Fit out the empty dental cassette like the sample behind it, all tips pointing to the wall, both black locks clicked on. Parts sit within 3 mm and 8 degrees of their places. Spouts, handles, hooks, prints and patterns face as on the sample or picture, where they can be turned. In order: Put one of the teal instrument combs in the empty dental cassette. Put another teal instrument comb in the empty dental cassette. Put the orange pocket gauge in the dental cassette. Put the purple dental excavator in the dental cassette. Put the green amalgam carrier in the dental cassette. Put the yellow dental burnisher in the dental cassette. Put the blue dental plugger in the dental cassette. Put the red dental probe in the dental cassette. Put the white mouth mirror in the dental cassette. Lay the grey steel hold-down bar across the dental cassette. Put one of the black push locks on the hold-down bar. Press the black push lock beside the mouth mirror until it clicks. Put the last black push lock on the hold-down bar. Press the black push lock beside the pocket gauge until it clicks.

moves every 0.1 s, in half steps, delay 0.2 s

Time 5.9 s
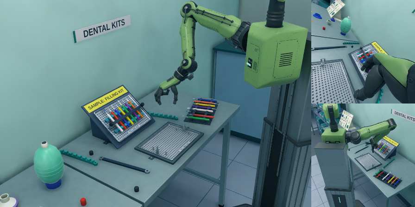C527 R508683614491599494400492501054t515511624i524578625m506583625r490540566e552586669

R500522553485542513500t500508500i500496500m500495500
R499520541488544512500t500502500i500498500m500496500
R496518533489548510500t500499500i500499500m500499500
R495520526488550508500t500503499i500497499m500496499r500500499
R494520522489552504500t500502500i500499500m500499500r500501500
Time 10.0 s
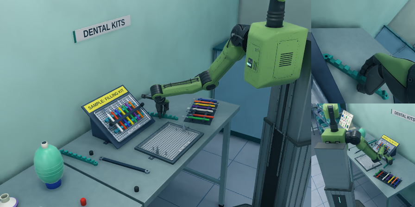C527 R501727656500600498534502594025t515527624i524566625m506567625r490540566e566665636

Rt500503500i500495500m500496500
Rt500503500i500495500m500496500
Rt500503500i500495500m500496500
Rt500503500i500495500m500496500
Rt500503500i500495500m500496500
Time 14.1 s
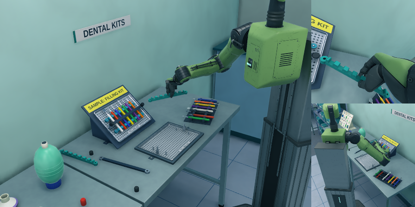C527 R515690651493598519465480592007t515533624i524555626m506556624r490538559e587650663

hold
hold
B499500504
B495500514
B490500529
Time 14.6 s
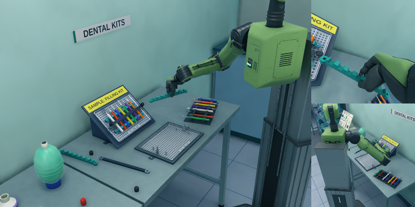C527 R515690651493598519462479590007t515533624i524555626m506556624r490538559e587649664

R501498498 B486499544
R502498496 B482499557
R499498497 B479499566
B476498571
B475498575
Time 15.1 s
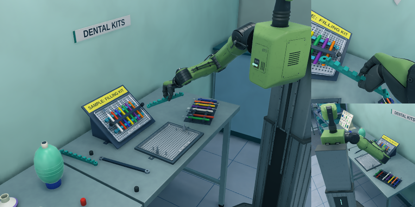C527 R509690633490598518448480583007t515533624i524555626m506556624r490538559e578649658

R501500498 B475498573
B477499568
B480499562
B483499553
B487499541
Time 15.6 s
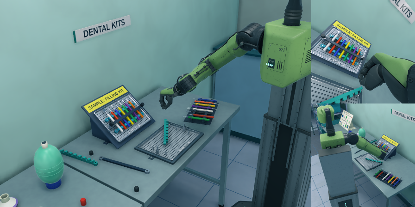C527 R506690606486598514428480567000t516543621i523551624m506550622r490538559e567649647

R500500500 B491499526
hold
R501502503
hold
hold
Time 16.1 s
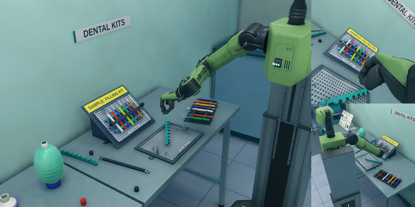C527 R507690597484598513423480560000t516543621i523551624m506550622r490538559e563649644

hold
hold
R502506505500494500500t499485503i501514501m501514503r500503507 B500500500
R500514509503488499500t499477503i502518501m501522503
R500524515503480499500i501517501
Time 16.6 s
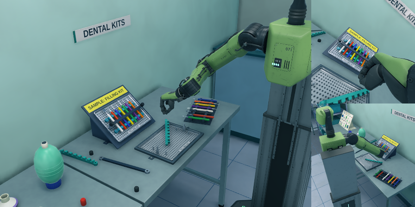C527 R507690597484598513422479559000t516542621i523552624m506552622r490538560e564648645

R502534521503474499500i500513500m500512501
R504542526503468497500
R505548528505462494500
R505554528502460490500
R504558530499460488500
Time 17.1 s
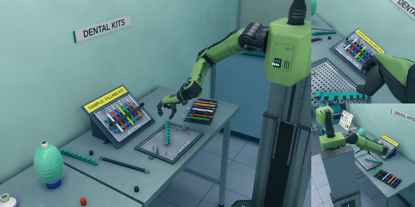C527 R507700603483598513409479537038t515521624i524573625m506573625r490541566e564636655

R505556528498464486500
R504550526496470485500
R504540520495476487500
R504528515495484491500
R503516508496492494500
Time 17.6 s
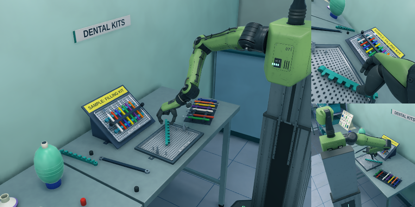C527 R508713610491599507401491508038t515520624i524573625m506573625r490541566e560621659

hold
hold
hold
B503500502
B511500506
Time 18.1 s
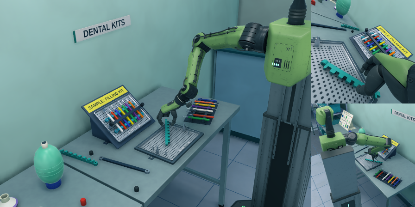C527 R508715611494600505400494505038t515520624i524573625m506573625r490541566e559620659

B517500510
B515500509
hold
hold
hold
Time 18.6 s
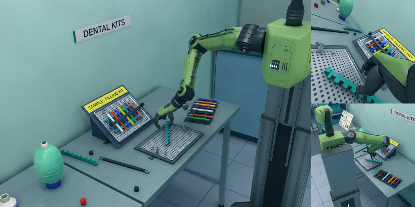C527 R503716603494600505400494503038t515520624i524573625m506573625r490541566e553620653

hold
hold
hold
hold
hold
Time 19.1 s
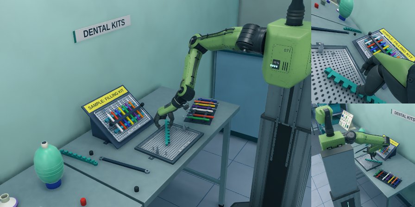C527 R504715604494600505400494503038t515520624i524573625m506573625r490541566e554620654

hold
hold
R512506497501500498500
R526512496502500496500
R534516498501500494500
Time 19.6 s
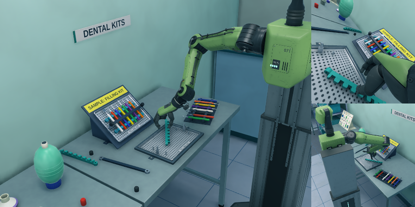C527 R505716604494600505400494503038t515520624i524573625m506573625r490541566e554621654

R534516498
R527516499500500496500
R516516499
R507516499501500498500
R503512499
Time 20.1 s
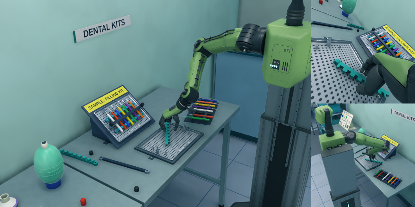C527 R512720604498600505400498503038t515520624i524573625m506573625r490541566e561627656

R498506499
R496502500
R493502501i500500501
R493504501500500500500
R495504502
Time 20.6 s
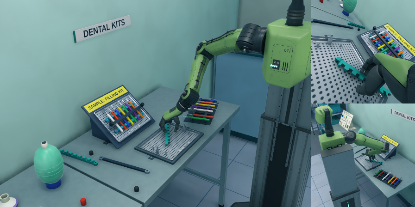C527 R512721604498600505400498503038t515520624i523573625m506573625r490541566e563630655

R495504502500500500500m500500501
R495504502
R495504502m500499501
R496504500500500500500
R496506500
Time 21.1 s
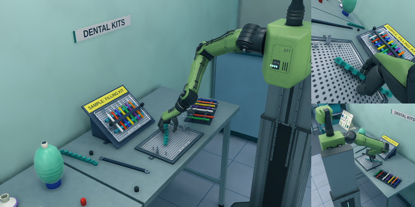C527 R510722604498600505400497503038t515520624i523573626m506574626r490541566e563631655

R496506500i501500500
R496504500
R494504499
R494504499500500500500i500500499
R496504500
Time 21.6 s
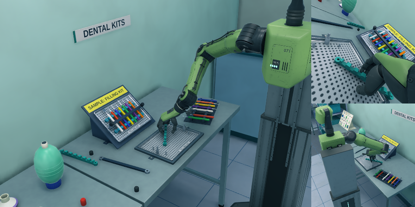C527 R508723604497600505400497503038t515520624i524573626m506573626r490541566e565633654

R496504500500500500500i499500500
R494502499
R494500499
R494500499499500502500
R492500498
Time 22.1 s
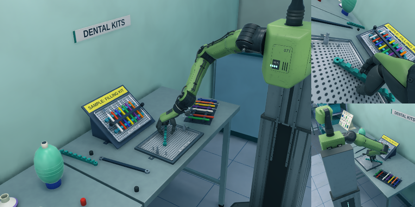C527 R507724604497600505400497503038t515520624i523573625m506573626r490541566e565634654

R492500498
R493500501
hold
hold
hold
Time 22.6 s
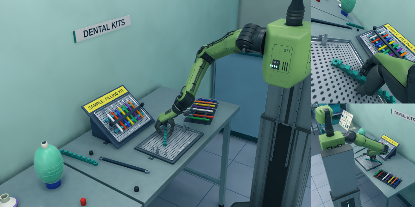C527 R505724604496600505400496503038t515520624i523573625m506573626r490541566e565635653

R504498500502502501500t500504500i500495500m500494499
R506500501502506501500
R504500500500504500500i500495500
Rt500499500i500499500m500499500
Rt501504499i500497499m500498499r500500499
Rt500502500i500499500m500500501r500499500
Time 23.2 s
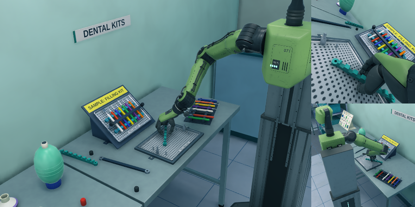C527 R506724604496600505400496505029t515524624i523568625m506567625r490541566e565635653

Ri500498500m500499500
Rm500498501r500500501
Rt500503501i500495500m500495500
Rt500504500m500495500
Rt500504500i500495500m500494500
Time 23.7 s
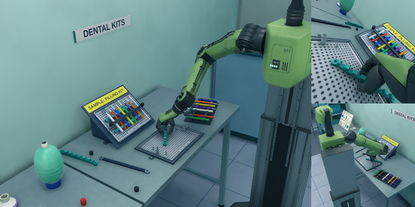C527 R506724604496600505400496505024t515526624i523565625m506565626r490540566e565635653

Rt500505500i500495500m500495500
Rt500504500i500495500m500495500
Rt500504500i500495500m500494500
Rt500505500i500495500m500494500
Rt500501500i500498500m500499500
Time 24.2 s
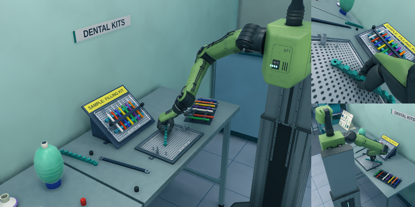C527 R506724604496600505400496505011t515532625i524557626m506557626r490540566e565635653

Rt501509497i499496498m500496497r500500499
Rt502517494i498493497m499493495r500500497
Rt502522492i498491496m499490495
Rr500500497
Ri498490496m499490495r500500497
